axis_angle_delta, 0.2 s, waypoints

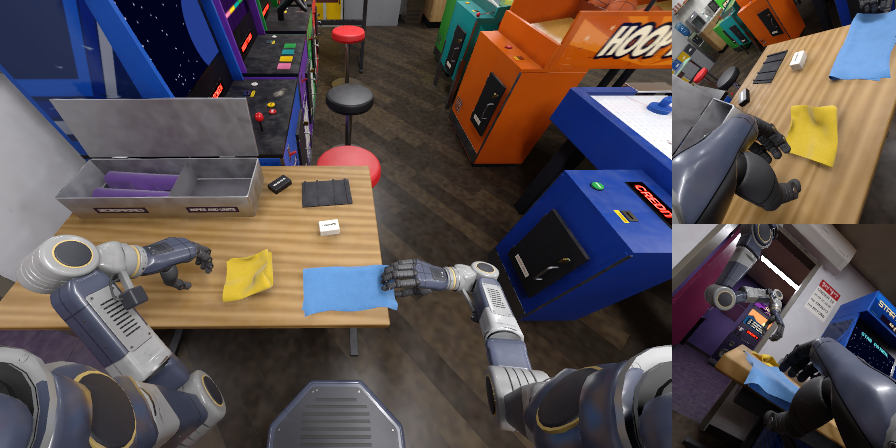R 387 -149 2, -3 83 -56, -2 56 83, 55, tips 15 12 125, 21 82 125, 4 82 125, -13 82 122, -27 84 109. L 372 316 112, 0 0 -100, -82 57 0, 35, tips 15 -22 124, 21 -72 125, 4 -72 125, -13 -72 121, -27 -74 109. Base. Head 0 52. Camera 108 0 644, 61 0 -79, 0 -100 0

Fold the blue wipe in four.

right position: 0.0 1.0 -0.1; rotation: 0.13 -0.68 -0.72 0.1; gripper: 5.5; thumb: 0.0 0.0 0.0; index: -0.1 0.0 0.0; middle: 0.0 0.0 0.0; ring: 0.0 0.0 0.0; little: 0.0 0.0 0.0
left position: 0.0 0.0 0.0; gripper: 3.6; thumb: 0.0 0.0 0.0; index: 0.0 0.0 0.0; middle: 0.0 0.0 0.0; ring: 0.0 0.0 0.0; little: 0.0 0.0 0.0
base: 0.0 0.0 0.0
